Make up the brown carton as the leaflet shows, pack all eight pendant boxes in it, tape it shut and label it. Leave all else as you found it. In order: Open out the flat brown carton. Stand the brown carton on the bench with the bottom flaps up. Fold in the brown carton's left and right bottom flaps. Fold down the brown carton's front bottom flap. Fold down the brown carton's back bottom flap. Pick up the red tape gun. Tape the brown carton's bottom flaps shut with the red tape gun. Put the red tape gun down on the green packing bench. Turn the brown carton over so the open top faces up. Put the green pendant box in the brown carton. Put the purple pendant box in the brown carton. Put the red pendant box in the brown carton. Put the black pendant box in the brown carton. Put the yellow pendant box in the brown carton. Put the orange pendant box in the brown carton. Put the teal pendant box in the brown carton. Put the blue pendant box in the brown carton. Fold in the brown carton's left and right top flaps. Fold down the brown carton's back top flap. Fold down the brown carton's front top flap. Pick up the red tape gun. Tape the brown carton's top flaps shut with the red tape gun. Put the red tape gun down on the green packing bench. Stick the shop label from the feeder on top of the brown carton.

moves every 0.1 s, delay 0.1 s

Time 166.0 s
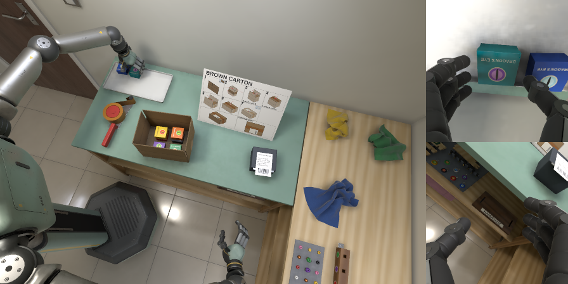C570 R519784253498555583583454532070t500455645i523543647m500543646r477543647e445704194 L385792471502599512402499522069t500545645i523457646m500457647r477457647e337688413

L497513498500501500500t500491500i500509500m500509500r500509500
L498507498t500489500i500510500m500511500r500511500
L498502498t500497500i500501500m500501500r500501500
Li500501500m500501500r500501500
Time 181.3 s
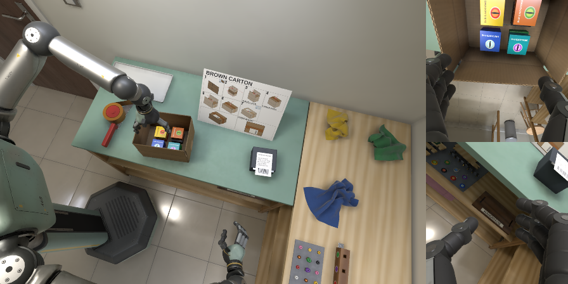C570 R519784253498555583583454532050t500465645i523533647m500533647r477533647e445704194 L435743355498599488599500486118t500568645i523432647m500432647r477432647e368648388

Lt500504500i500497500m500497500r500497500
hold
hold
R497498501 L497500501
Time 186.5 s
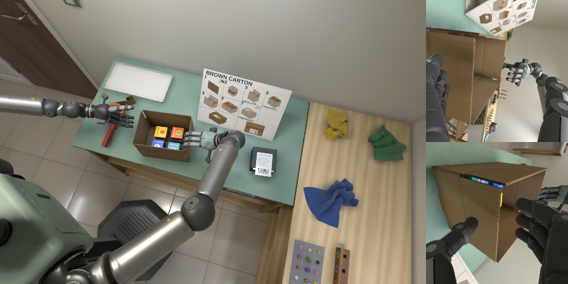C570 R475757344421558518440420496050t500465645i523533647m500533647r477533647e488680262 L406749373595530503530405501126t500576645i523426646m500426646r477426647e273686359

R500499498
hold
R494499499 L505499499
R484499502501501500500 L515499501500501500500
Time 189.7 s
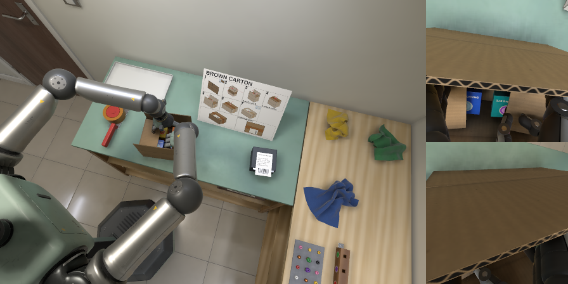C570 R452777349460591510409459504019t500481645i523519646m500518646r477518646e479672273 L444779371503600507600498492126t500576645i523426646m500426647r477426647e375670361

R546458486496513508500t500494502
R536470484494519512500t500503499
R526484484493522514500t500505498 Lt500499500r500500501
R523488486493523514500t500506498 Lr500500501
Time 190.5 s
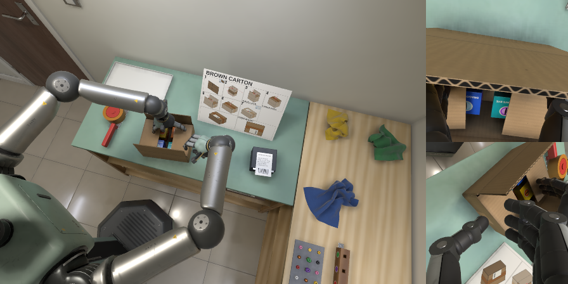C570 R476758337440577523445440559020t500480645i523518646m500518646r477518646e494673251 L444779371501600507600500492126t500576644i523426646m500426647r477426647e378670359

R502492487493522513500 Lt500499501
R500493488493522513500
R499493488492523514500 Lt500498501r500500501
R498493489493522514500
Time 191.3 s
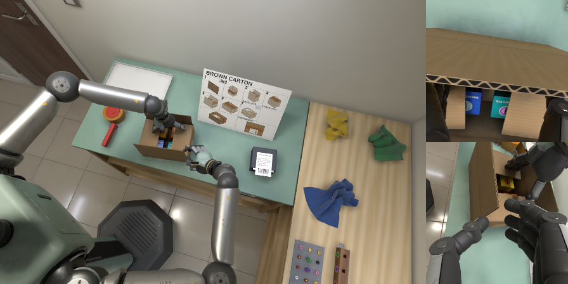C570 R472753328439559552522450584020t500480645i523518646m500518646r477518646e502690218 L444779371501600507600499492126t500575645i523426646m500426647r477425647e377670360

R473497492493522514500e497512471
R472496492493523514500e496511472 Lr500501500
R472497492493523514500
R472497492493522514500 Lr500502501
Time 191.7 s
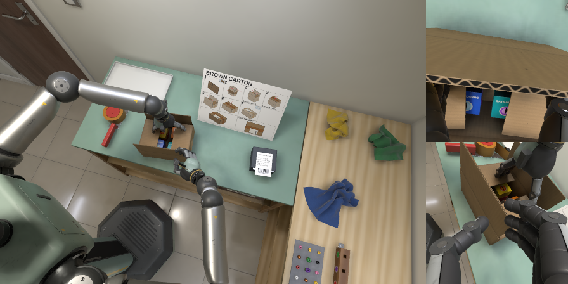C570 R461751325447554566559468574020t500480645i523518646m500518646r477518646e501695204 L444779371501600507600499492126t500576645i523426646m500426647r477426646e378670360

R465502502492522513500
R453511518492522513500
R457513522495517510500
R479507512498508504500
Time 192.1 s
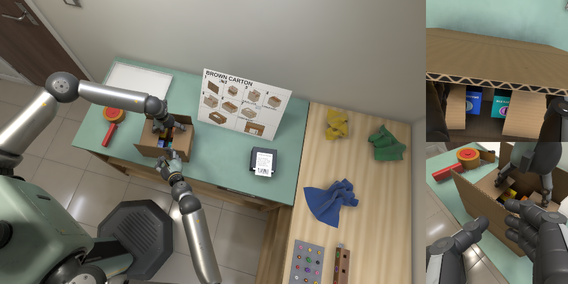C570 R444754328459553575584490553020t500480645i523518646m500518646r477518646e500702203 L444779371501600507600499492126t500576645i523426646m500426647r477426646e378670359

hold
R500500498500500500500
hold
R500500505
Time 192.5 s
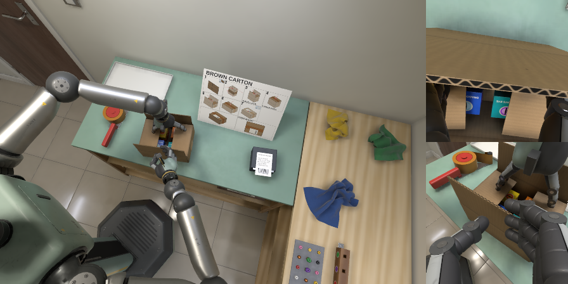C570 R442755330462553576587492549020t500480645i523518646m500518646r477518646e499705206 L444779371501600507600499492126t500576645i523426646m500426647r477426646e378670359

R499502513499500499500
R499504518498500499500e501499523
R500505518497500498500 Lr500502501
R501507517495500497500
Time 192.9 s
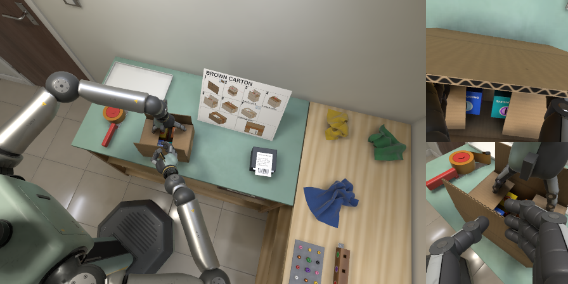C570 R442756336462554575587492549020t500480645i523518646m500518646r477517646e499705212 L444779371501600507600499492126t500576645i523426646m500426647r477426646e378670359

R502510519493500497500r500502501 Lt500498501
R502514520492500497500
R502518519491500496500m500501501r500504502
R502521515493500497500r500506502
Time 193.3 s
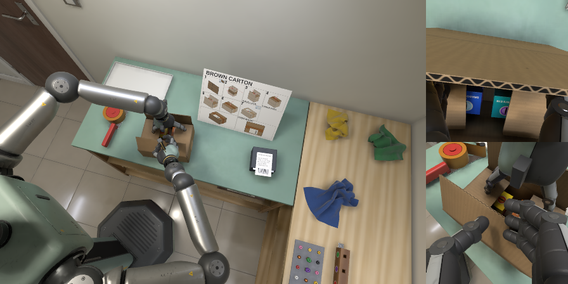C570 R443758343465561571586492550020t500480645i523518646m500518646r477514645e499704224 L444778371501600507600499492126t500576645i523426646m500426647r477426647e378670359

R502524510
R501525504499501501500r500508503
R501525499500501501500m500495498r500510504
R501520499501500501500r500509504
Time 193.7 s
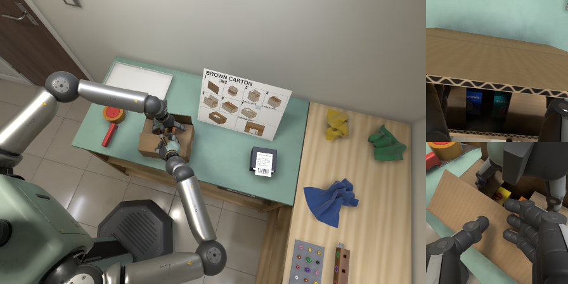C570 R443767348466565568586493550022t500480645i523518646m500520648r477515645e497707231 L444779371501600507600499492126t500576645i523426646m500426647r477426647e378670359

R500518498r500509503
R500516497r500508503 L498490499
R500514497500500500500e499504500 L498468498t500497501
R500511497 L498450497t500499501
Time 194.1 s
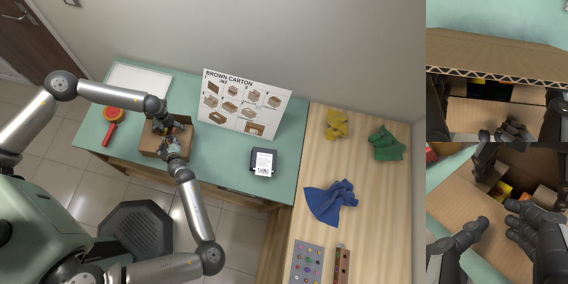C570 R443772349466564569586493550020t500480645i523518646m500518647r477518646e496710230 L444775371501600507600500492126t500575645i523426646m500426647r477427647e377669359

R500511496 L497443497t500501500r500499500
L494447501499499500500r500499499
L487453509498497501500
L477466518495494501500
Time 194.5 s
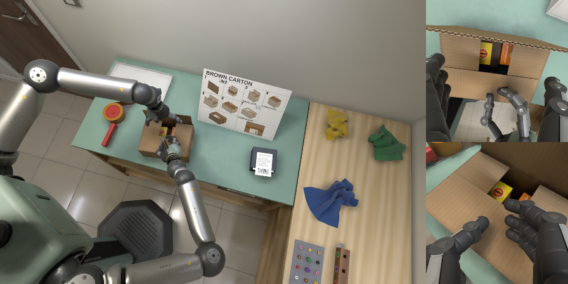C570 R443772348466563570586491550020t500480645i523518646m500518647r477519647e496710230 L442751371501600507600499494126t500575645i523426646m500426647r477427647e372656359

L465484528492490501500
L458501534490488502500
L457511535490488502500
L469523524492491502500
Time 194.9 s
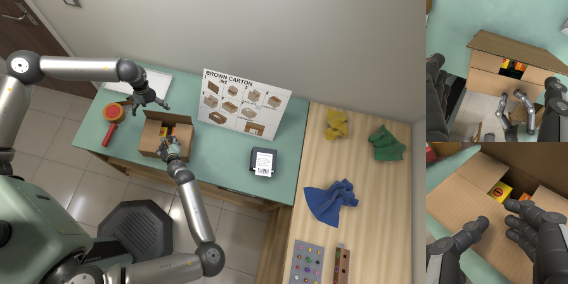C570 R443772348466563570586491550020t500480645i523518646m500518647r477518646e496710230 L426746383499600494600502509126t500576645i523426646m500426647r477426646e360653365

R501511497 L484540509496495501500
L495540499
L500519498
L500503499
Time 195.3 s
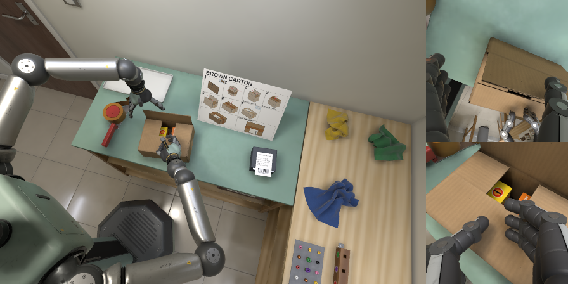C570 R443772349466563569586491550020t500480645i523518646m500518647r477518646e496710230 L420761386498599488599504515126t500576645i523426646m500426647r477426646e355662370

hold
hold
L499499489
L497499479
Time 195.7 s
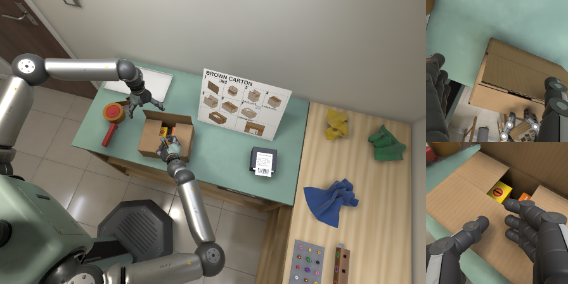C570 R443772349466563570586491550020t500480645i523518646m500518647r477518646e496710230 L420761386498599489599503515126t500576645i523426646m500426647r477426646e355662370

L495501475501500500500
L496503474e495497501
L496508474501501500500t500499500
L496513473502501500500
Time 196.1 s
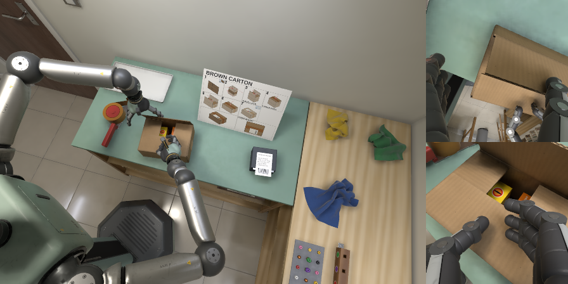C570 R443772349466563569586491550020t500480645i523518646m500518647r477518646e496710230 L418762376499600491599503516126t500577645i523426646m500426647r477426646e351661371

L497518475t500497500
Rr500508503 L498522479501502500500
L498523485501502500500t500496501
L498523490t500496502
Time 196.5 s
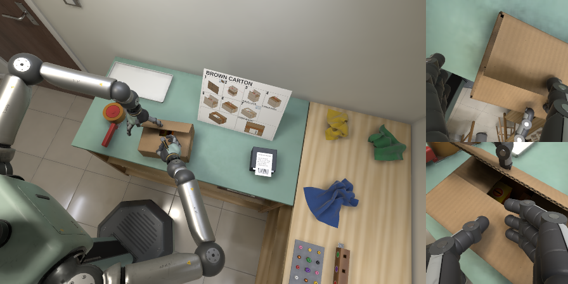C570 R443772349466563569586491550020t500480645i523518646m500518647r477518646e496710230 L417769367500600494599501516126t500577643i523426646m500426647r477426646e350664372

Rr500507504 L499521494500501501500
L499516498
L499511500500501502500t500496502
hold
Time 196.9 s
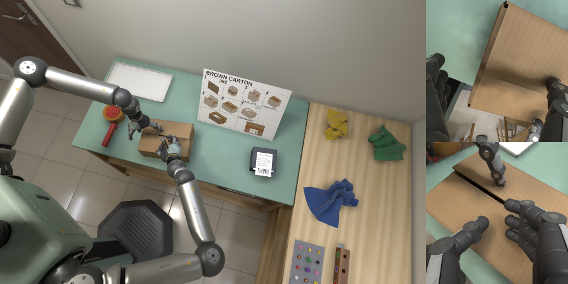C570 R443772348466563570586491550020t500480645i523518646m500518647r477518647e496710230 L417776365500600494599500516126t500576644i523426646m500426647r477426646e351668373

Lt500496502
hold
R500510497t500498500i500502500m500502500r500510503 L499500501
R500501495t500495500i500505500m500505500r500514502 L499490502
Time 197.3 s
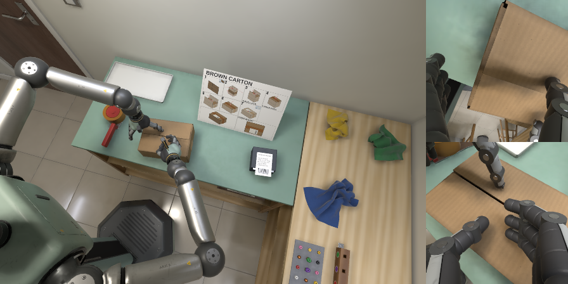C570 R443772348466563570586491550020t500480645i523518646m500518647r477518647e496710230 L417776365500600494599501515126t500576645i523426646m500426647r477426646e351669372

R501489492t500492500i500508500m500509500r500519501 L499478503
R505475489t500489500i500510500m500511500r500521500 L497466505
R507465486t500488500i500511500m500512500r500521498 L494458507
R510463485t500490500i500510500m500509500r500517498e508478486 L489456507t500498501
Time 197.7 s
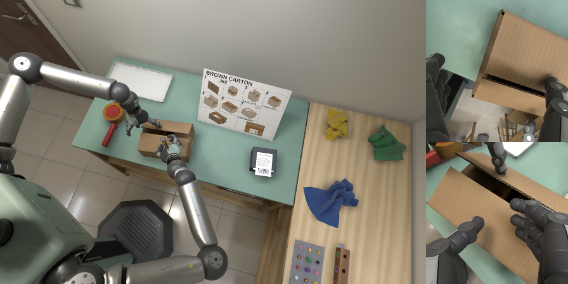C570 R445765345466564568586493550038t500472645i523527647m500527647r477536648e498707227 L416765367499600494599501515126t500574646i523426646m500426647r477426646e349664372

R511466486500498499500m500506500r500505498e507478487 L486461506t500501500
R508476490502490490500r500493500e505480495 L490475505501500500500t500502499
R504489495503481480500r500489500 L496492502t500502499
R503493497505472473500 L499499500t500502499
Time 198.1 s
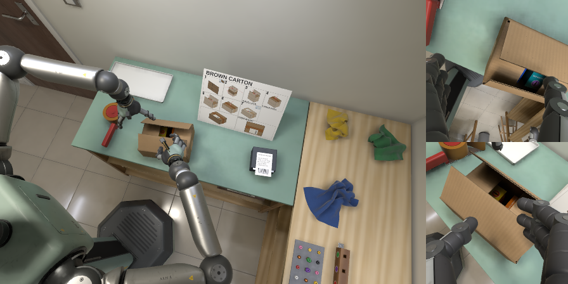C570 R449753340466567566579482558053t500464645i523535646m500535647r477542647e501698222 L412752369499600495599501515126t500574646i523426646m500426647r477426646e343655372

R503492497506467470500r500495500 L500499500
R501492495505464469500 L500498499
R501491494505462469500e499471520 L499498498
R501493494506462471500 L498498498e503496498
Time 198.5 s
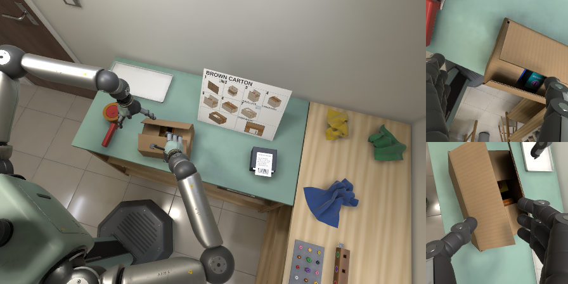C570 R451750338467577555525451583053t500464645i523535646m500535647r477536647e501689228 L413751370499600495599502515126t500575645i523426646m500426647r477426646e343655371

R502493494505462472500 L498497499e503495499
R502494494505460473500
R502496493504459475500 L499500499
R502496493504459477500 L500498499
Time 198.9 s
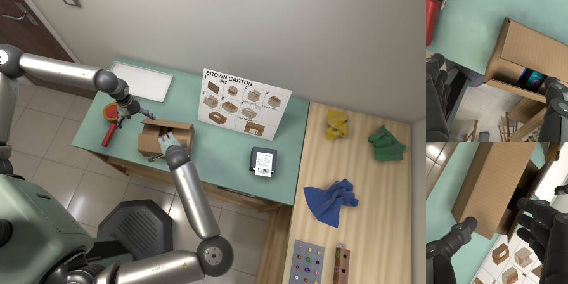C570 R452748335472586543454448572053t500464645i523535646m500535647r477535647e500677235 L412751369499600495599502515126t500575645i523426646m500426647r477426646e343654371

R502497493504459478500 L500498498500499500500
R502498493503464482500 L499498498
R501499494501472486500 L499498498
R500499496501485493500 L499498499
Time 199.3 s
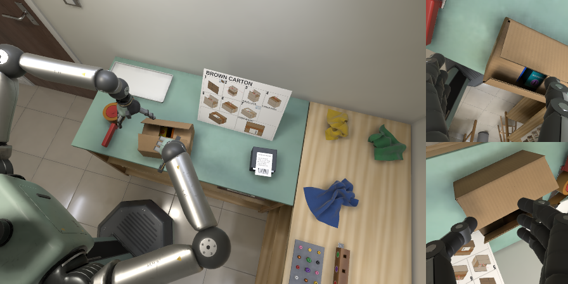C570 R453747333476591533411466529053t500464645i523535646m500535647r477535647e498669240 L412750369499600495599502516126t500575645i523426646m500426647r477426646e343654371

hold
R500500499
hold
hold
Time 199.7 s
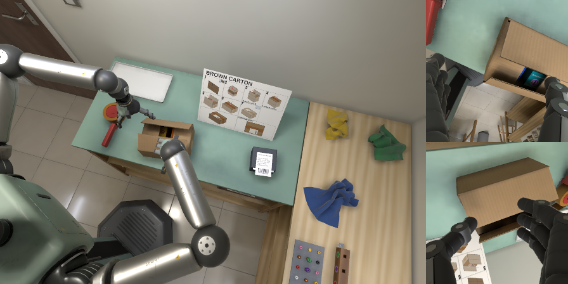C570 R453747332477592532407469521053t500464645i523535646m500535647r477535647e497667241 L412750369499600495599502516126t500575645i523426646m500426647r477426646e342653371

B500501505
B500503515
B501504527
B501506537
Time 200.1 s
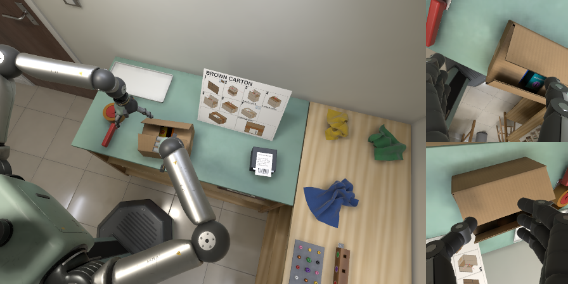C570 R450747335476592531407469518053t500464645i523535646m500535647r477535647e497667244 L408750371499600495598502519126t500575645i523426646m500426647r477426646e339653371

B501507545
L498500500 B501509554
B502510562
R499499499500500499500 B502511569
